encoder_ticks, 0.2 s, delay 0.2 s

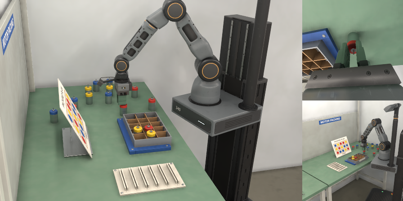R joints 30 27 117 0 36 -11, 407 -202 74, 0 0 -100, -32 -95 0, 18. Torso joints 487. Base. Camera 1177 1202 770, -51 -76 -40, -84 54 3
2391,2354,3382,2046,2455,1920,18,487,0,0,2048

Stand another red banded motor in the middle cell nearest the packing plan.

2391,2353,3381,2046,2456,1919,0,487,0,0,2048
